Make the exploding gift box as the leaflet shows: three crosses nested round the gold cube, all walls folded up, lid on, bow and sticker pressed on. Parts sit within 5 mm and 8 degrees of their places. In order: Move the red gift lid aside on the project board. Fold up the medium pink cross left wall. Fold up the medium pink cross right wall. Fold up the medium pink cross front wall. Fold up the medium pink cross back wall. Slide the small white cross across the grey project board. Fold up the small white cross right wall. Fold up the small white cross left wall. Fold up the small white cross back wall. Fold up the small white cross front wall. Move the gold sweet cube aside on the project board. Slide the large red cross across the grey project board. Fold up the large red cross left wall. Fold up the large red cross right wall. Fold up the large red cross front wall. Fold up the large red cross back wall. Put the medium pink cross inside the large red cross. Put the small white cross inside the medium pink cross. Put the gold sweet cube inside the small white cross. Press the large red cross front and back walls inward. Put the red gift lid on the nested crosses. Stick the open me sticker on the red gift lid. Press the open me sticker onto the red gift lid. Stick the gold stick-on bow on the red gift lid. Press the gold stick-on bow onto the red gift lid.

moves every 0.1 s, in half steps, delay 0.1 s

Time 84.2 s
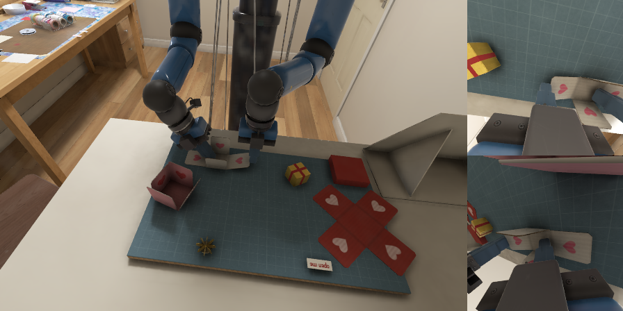C547 R495631369554584494417554510000e469576452 L524626366501600500401501511000e570575431

L459468504500502513500
L450482505504500523500
L447498504505500529500
L450504505504500532500
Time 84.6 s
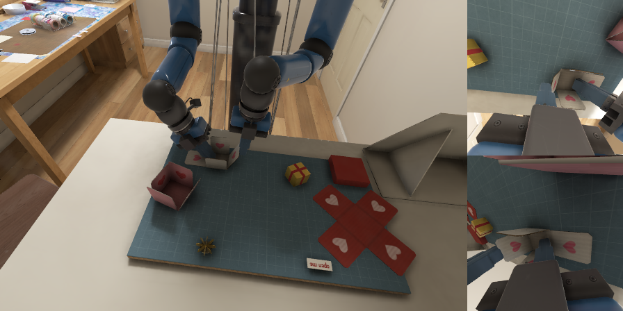C547 R495631369554584494417555510000e469576452 L515620367489599501401489511000e569575429

L457508505504500532500
L465510503503500530500
L470514503502500520500
L472518504
